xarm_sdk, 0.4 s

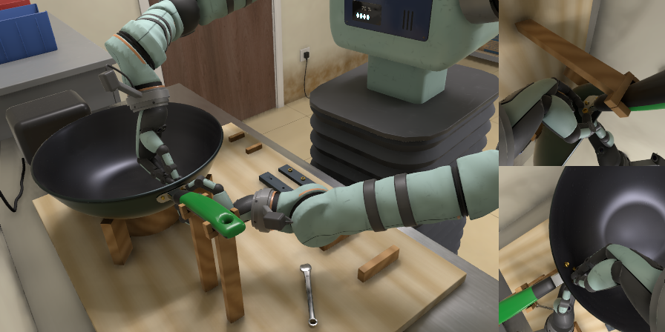R 577 -18 1017, 1 88 -47, 26 -45 -85, 0, tips 11 39 103, 18 41 105, 3 40 104. L 576 -2 1005, 37 -72 59, -44 42 79, 6, tips 15 -25 91, 15 -51 91, 6 -37 57. Base. Camera 831 485 1397, -52 -65 -56, -75 66 -7
right.set_servo_cartesian([576.8, -18.3, 1017.3, -118.6, -13.3, 6.7])
right.set_gripper_position(0)
right.move_thumb(11.1, 38.7, 103.1)
right.move_index(17.9, 41.5, 104.8)
right.move_middle(3.2, 40.4, 103.9)
left.set_servo_cartesian([575.6, -2.2, 1004.6, 53.3, -9.4, 34.2])
left.set_gripper_position(66)
left.move_thumb(15.1, -25.0, 90.8)
left.move_index(15.0, -50.9, 91.2)
left.move_middle(5.5, -36.9, 56.7)
base.move(0.0, 0.0, 0.0)

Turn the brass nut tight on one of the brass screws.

right.set_servo_cartesian([577.1, -17.3, 1016.2, -118.6, -13.2, 6.7])
right.move_thumb(14.1, 51.3, 97.7)
right.move_index(16.4, 32.4, 101.1)
right.move_middle(3.7, 38.0, 103.2)
left.set_servo_cartesian([577.5, -1.0, 1003.9, 63.6, 9.2, 28.7])
left.set_gripper_position(69)
left.move_thumb(15.1, -25.2, 90.8)
left.move_index(14.5, -52.5, 91.2)
left.move_middle(5.5, -36.9, 61.7)
